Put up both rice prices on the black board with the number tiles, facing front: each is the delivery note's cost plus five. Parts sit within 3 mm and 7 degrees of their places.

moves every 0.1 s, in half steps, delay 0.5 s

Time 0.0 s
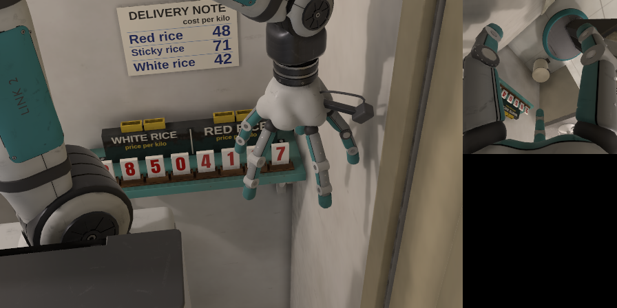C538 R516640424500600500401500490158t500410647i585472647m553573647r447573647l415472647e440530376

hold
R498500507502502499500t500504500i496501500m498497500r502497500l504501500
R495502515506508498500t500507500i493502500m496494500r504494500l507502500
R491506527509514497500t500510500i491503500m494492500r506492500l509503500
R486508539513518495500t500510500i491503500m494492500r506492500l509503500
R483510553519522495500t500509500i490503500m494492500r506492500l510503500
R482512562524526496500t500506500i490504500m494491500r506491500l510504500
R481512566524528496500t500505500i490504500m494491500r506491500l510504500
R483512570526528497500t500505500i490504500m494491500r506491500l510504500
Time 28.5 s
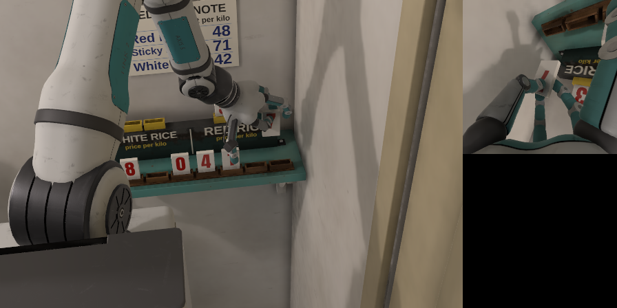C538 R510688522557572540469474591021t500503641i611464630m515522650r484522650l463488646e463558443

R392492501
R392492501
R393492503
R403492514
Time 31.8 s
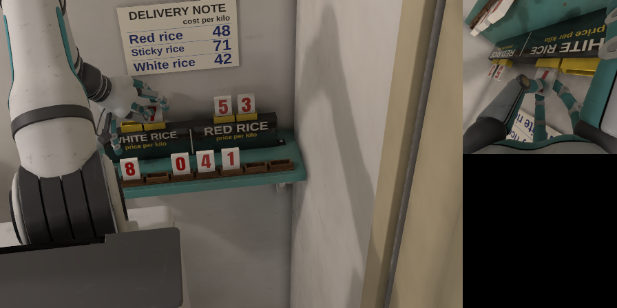C538 R443692537555571543466472590021t500503641i611464630m515522650r484522650l463488646e427566449

hold
Rt500486502m505506498r496507498
Rt500491504m505507498r495507498
Rt500494504
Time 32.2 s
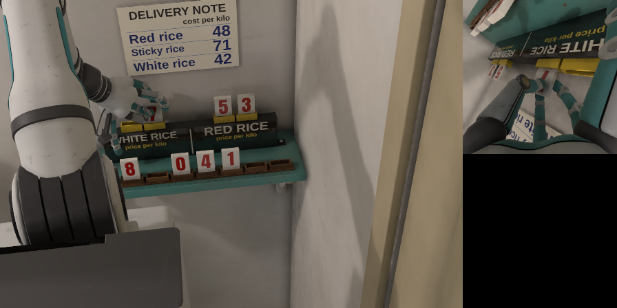C538 R444692537555571543466471590022t500501641i611464630m516522650r484523650l463488646e427566449

hold
Rm501502499r499502499
Rm501501499
hold
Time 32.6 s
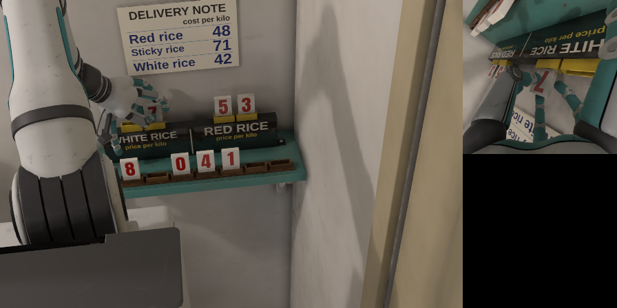C538 R444692537555571543466472590041t500487643i611464630m521529649r479530649l463488646e427566449

hold
R497488497
R490476497
R481458494
R476448487
R482454473
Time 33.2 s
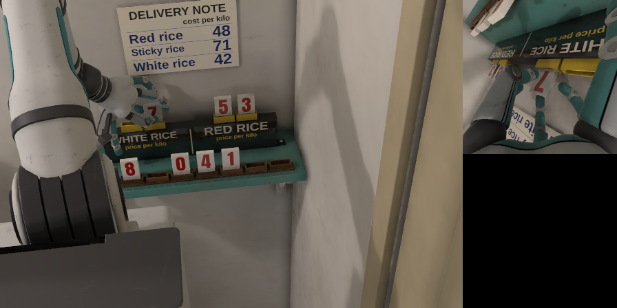C538 R444692537555571543466472590052t500484646i611464630m525534647r475535647l463488646e427566449

R491468458
R502486442
R516500433
R535512438
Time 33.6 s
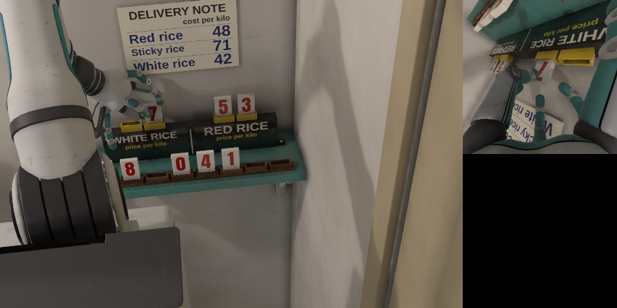C538 R439684536555571543466471590052t500484646i611464630m525535647r475535647l463488646e425562445

R553522451498502501500
R574530469
R589536483498502501500
R598542488498502501500
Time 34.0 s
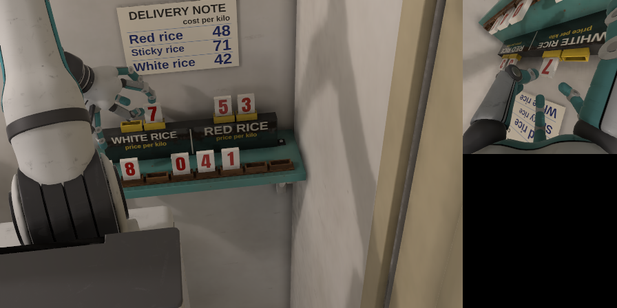C538 R439680524555571544466471590052t500484646i611464630m525535647r475535647l463488646e426555439

R595544491498502501500
R581544494
R563542498
R542534500
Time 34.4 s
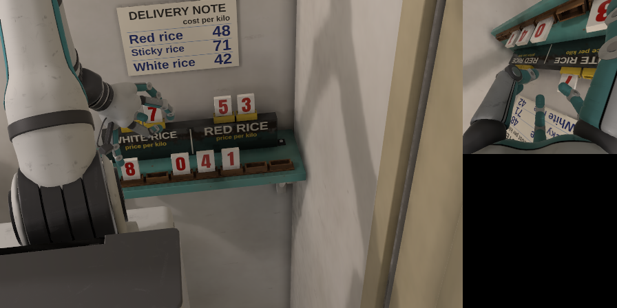C538 R451686517555572542467472590052t500484646i611464630m525535647r475535647l463488646e430554439

R525524499
R510512498
hold
hold
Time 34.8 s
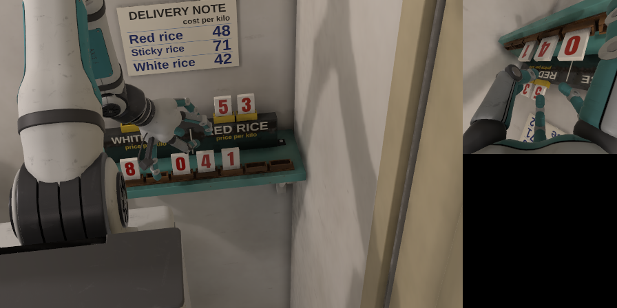C538 R470696516555573541468473591052t500484646i611464630m525535647r475535647l463488646e439558445

R501498497
R501502497
R503512497498502501500
R503524497
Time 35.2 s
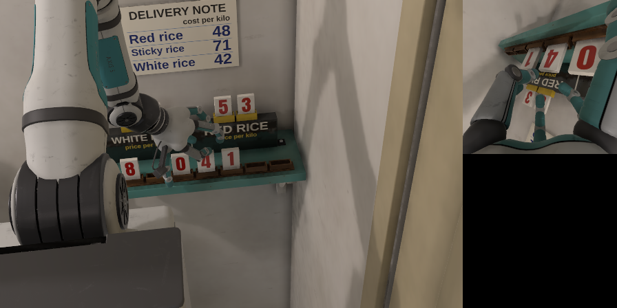C538 R475700517555572541468473591052t500484646i611464630m525535647r475535647l463488646e442562449

R502536499
R501544497
R501538497
R502524499
R501512497
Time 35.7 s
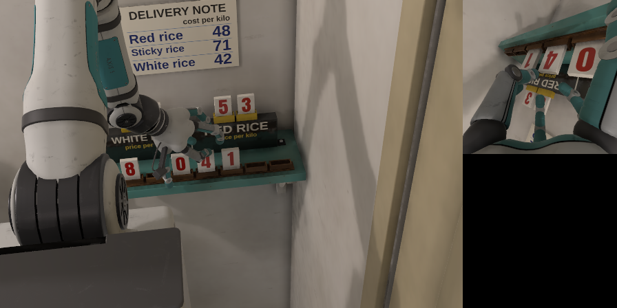C538 R475702516556573540469474591052t500484646i611464630m525535647r475535647l463488646e442564450

hold
hold
hold
Rt500520492m495494502r504493502
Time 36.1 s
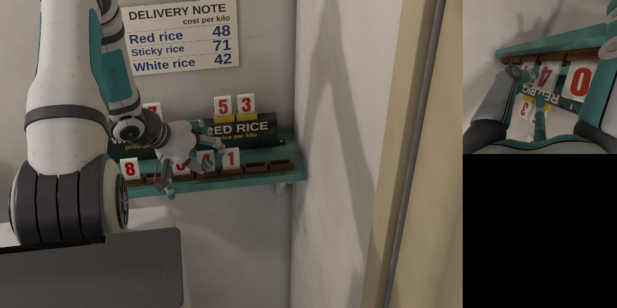C538 R475710516556573540469474591052t500484646i611464630m525535647r475535647l463488646e442570454

Rt500521491
Rt500520490m495494502r504493502
Rm495493501r506493501
Rm494491500r507492500
Rm493490498r507491498
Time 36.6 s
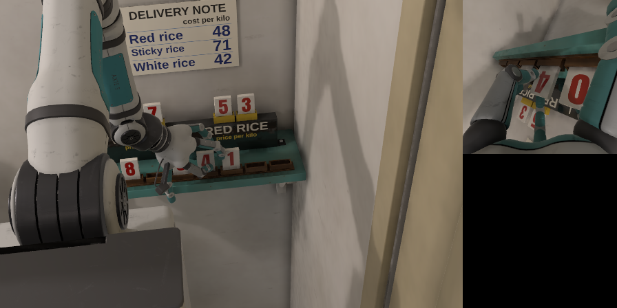C538 R475712516556573540469474591051t500484646i611464630m525534647r475535647l463488646e442571455

Rt500500501m493489497r507489497
Rt500498503m492488496r506489497
Rt500498504m494489496
Rt500498504r504491497
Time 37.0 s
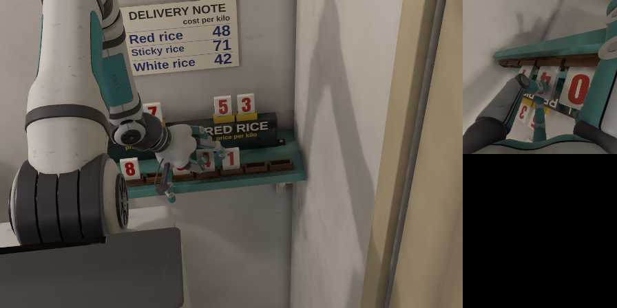C538 R475712516556573540469474591034t500506636i611464630m520528649r479528649l463488646e442571455

Rm496491496r503492497
hold
R502498499
R502488499
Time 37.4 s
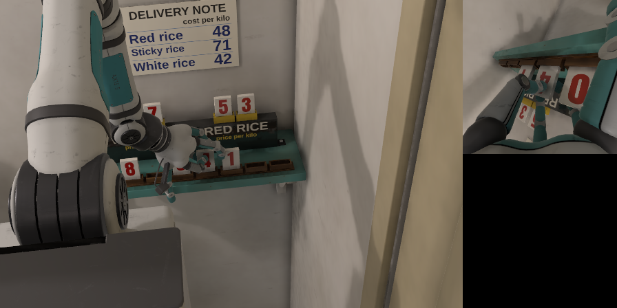C538 R475712516556573540469474591024t500505638i611464630m516523649r484523650l463488646e442571455

R503474501
R503454501
R499436503
R493420505
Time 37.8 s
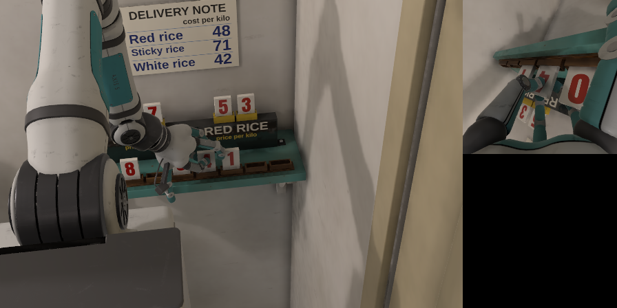C538 R474712516556573540469474591018t500500643i611464630m515521649r485521650l463488646e442571455

R482414504
R462426507
R443444508
R421462510
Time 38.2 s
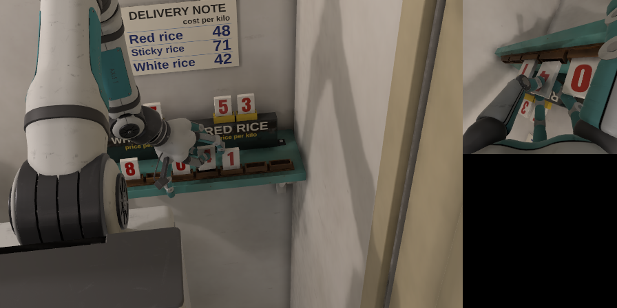C538 R475707517556573540469474591018t500499644i611464630m514520649r485521649l463488646e442567452

R406476511
R398486511
R400488511
R410490522
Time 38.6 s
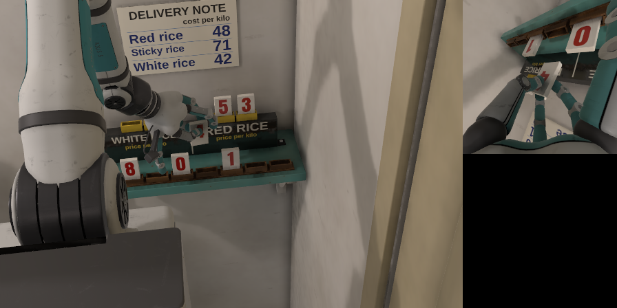C538 R468689518555573540469474591018t500498645i611464630m514519648r485520649l463488646e438554441

R424492536
R446496549
R467496557
R486498550
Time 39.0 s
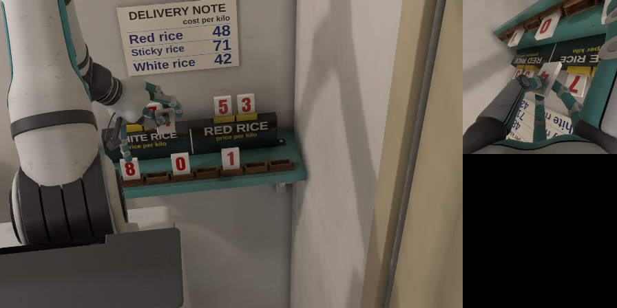C538 R450684521556573540469474591018t500498645i611464630m514519648r485520649l463488646e430554440

R495498534
R499498515
hold
hold
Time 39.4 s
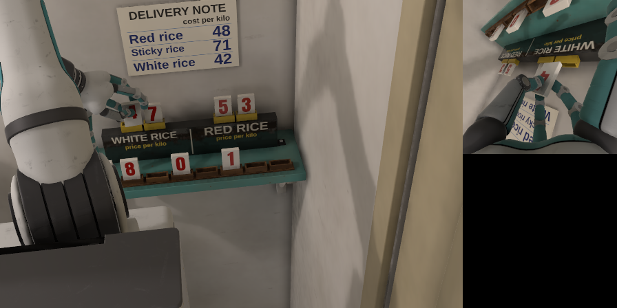C538 R432683530556573540469474591018t500498645i611464630m514519648r485520649l463488646e422561443

hold
R504498499
hold
R506498498
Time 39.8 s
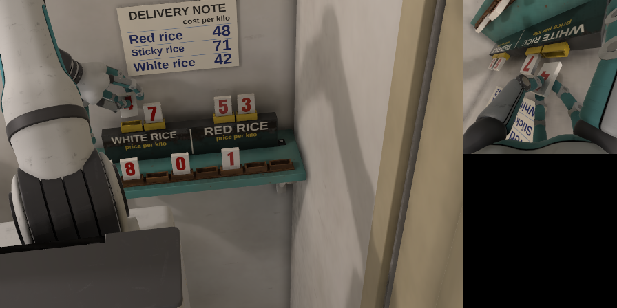C538 R430683536556573540469474591018t500498645i611464630m514519648r485520649l463488646e421563445

hold
hold
hold
R500500500495510498500
R498502501488518496500
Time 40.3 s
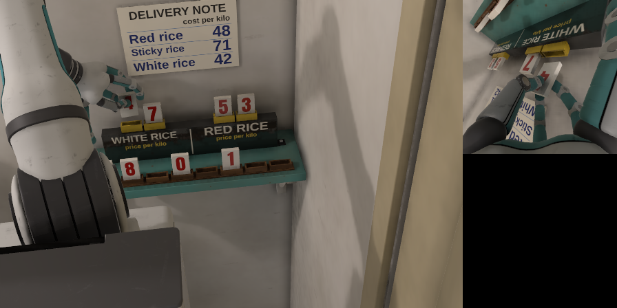C538 R430683536556573540469474591018t500498645i611464630m514519648r485520649l463488646e421563445

R496506499483520495500
R495506498485520495500
R499504496490512497500
R501504497
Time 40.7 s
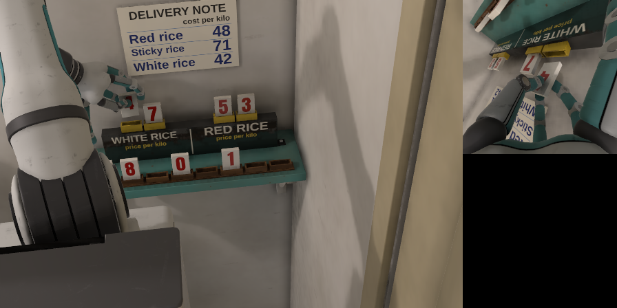C538 R431683536557573537471475593018t500498645i611464630m514519648r485520649l463488646e421565446

R504504499
R504504499
R502504499
R501506497
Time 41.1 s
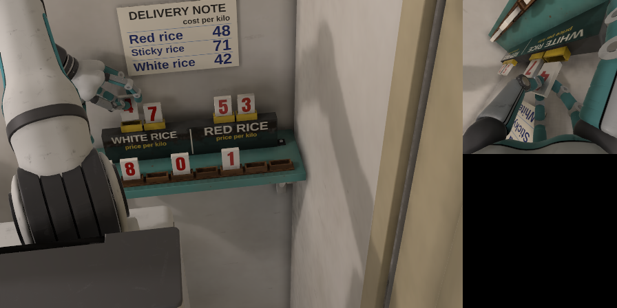C538 R430685536563574522483486598018t500498645i611464630m514519648r485520649l463488646e419571450

R501508497
R503512497
R504514499
R504516499
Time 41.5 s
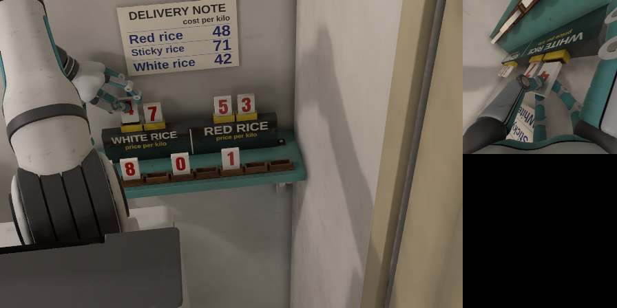C538 R430686536563574522483486598018t500498645i611464630m514519648r485520649l463488646e419572451

R501514497
R501510497
hold
hold
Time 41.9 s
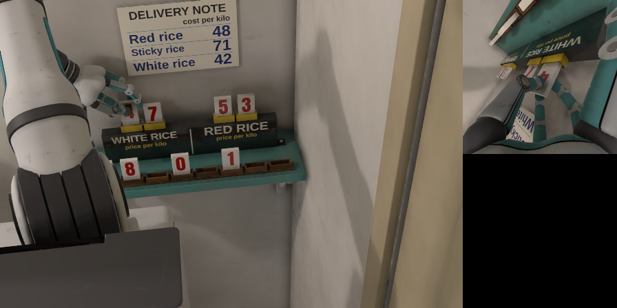C538 R430689536564574522483486598018t500498645i611464630m514519648r485520649l463488646e418574452

hold
hold
hold
R501498497
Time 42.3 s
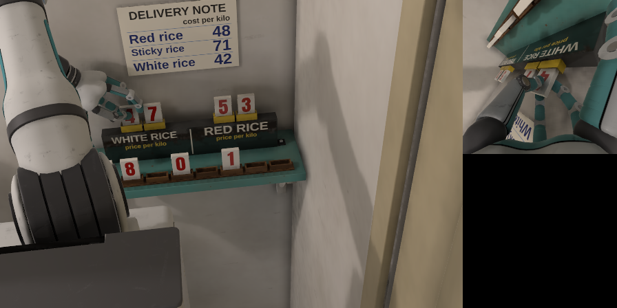C538 R430691536564574522483486598018t500498645i611464630m514519648r485520649l463488646e418575452

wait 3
Rt500489500m505507499r495508499
Rr495506499
Rt500489500r495506499
Rt500492501m506508499r494508499
Rt500496502m506508500r494508500
Rm506508500r495508500
Rr497505499
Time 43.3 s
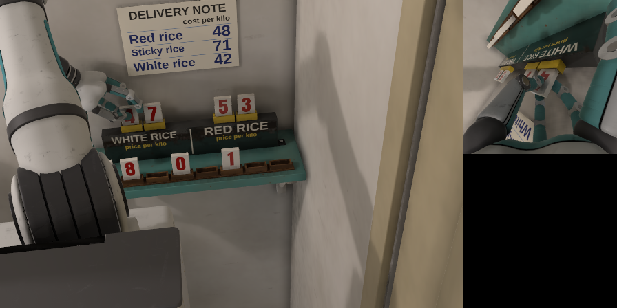C538 R430691536563574522483486598020t500497645i611464630m514520648r485521649l463488646e418576452

hold
hold
hold
hold
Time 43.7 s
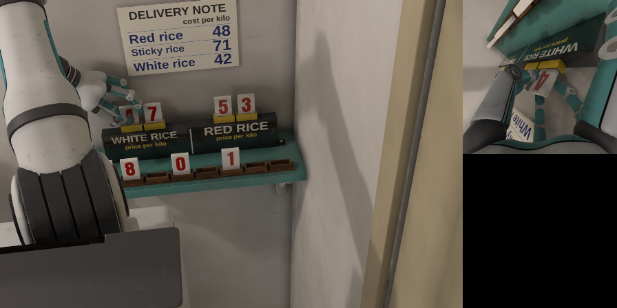C538 R430691536563574522483486598045t500484646i611464630m522530647r477531648l463488646e418576452

hold
hold
R497488497t500491501i478507514m496495499r504495500l503501500
R490476495t500476500i430523517m498498499r502497500l499500500
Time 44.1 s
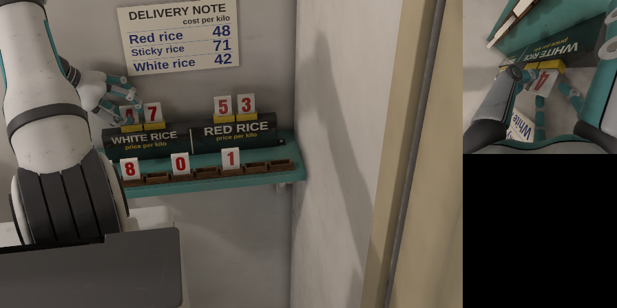C538 R430691536563574522483486598051t500484646i611464630m525534647r475535647l463488646e418576452

R481458494t500475500i434521515m501501500r499501500l496498500
R477446489t500478499i456514503m504506500r496506500l491497500
R482448473t500485500i489503498m506509500r494508500l490496500
R487460454500502500500t500488500i504499499m507510500r493509500l489496500
R496472431t500489500i509497500m507510500r493510500l489496500
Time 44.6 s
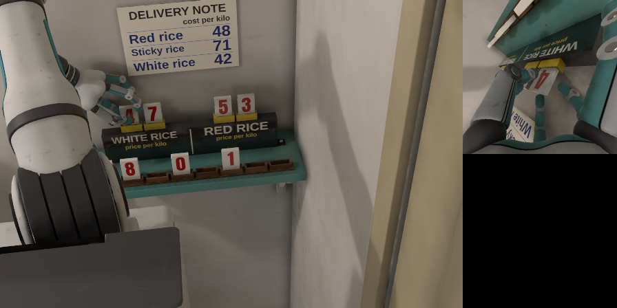C538 R428689536563574522483486598053t500475647i588472643m523532647r477532647l464488646e417574452

R505480413t500489500i511497500m507509500r493510500l488497500
R509484401t500491500i508497500m505507500
R508486397t500495500
R507486395l498499500
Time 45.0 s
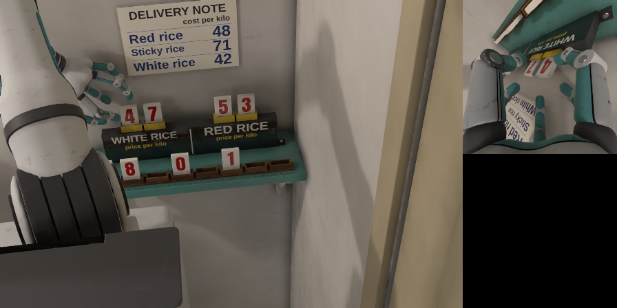C538 R424679530563574522483486598082t500451647i547485647m529540647r471539647l454485647e416566446

R508486397r499501500
R509486407
R508488423
R505492443
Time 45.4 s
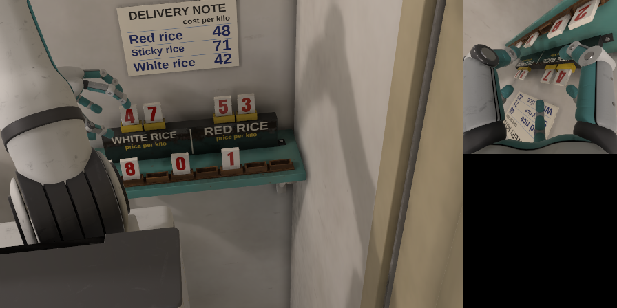C538 R424676513563574522483486598103t500440647i557482647m535548647r465548647l443482647e417557438

R503496463
R502496482
hold
R504498499
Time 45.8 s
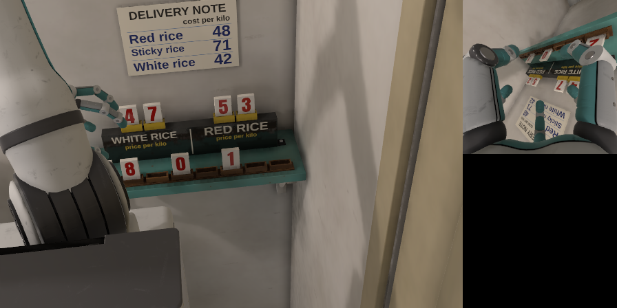C538 R425673492563574522483485597105t500439647i558481647m536549647r464549647l442481647e419547426

hold
hold
hold
hold
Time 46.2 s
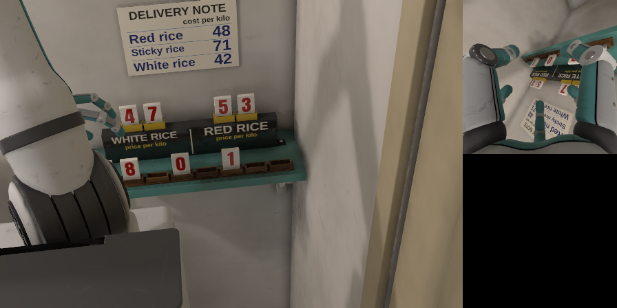C538 R426673485564574521483486598106t500439647i558481647m536549647r464549647l442481647e419544421

hold
hold
hold
hold
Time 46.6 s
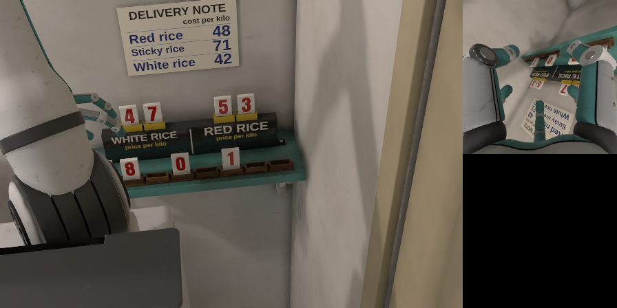C538 R426673485564574521484486598106t500439647i558481647m536549647r464549647l442481647e420544421

hold
hold
hold
hold
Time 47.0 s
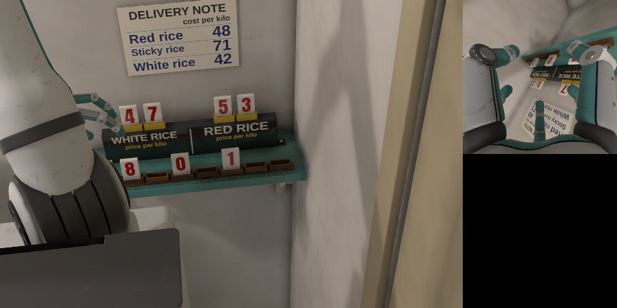C538 R426673485564574521484486598106t500439647i558481647m536549647r464549647l442481647e420544421

done
